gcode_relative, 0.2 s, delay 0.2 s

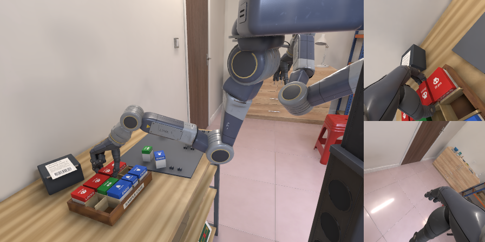R 533 -64 1058, 0 0 -100, 100 0 0, 96, tips 15 -12 123, 21 106 124, 4 106 125, -13 107 122, -28 104 102. L 144 678 842, -24 12 -96, -38 -92 -1, 53, tips 15 -11 124, 24 -79 126, 6 -79 125, -10 -42 56, -22 -42 51. Base. Camera -450 377 1259, 93 4 -37, 2 -100 -5

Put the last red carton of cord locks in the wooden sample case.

T2 G91 G1 X0.8 Y0.0 Z0.8 A0.0 B0.0 C0.0 S59.4
T2 M100 (thumb) -0.1 3.0 0.1
T2 M100 (index) 0.0 -2.7 0.1
T2 M100 (middle) 0.0 -2.7 0.1
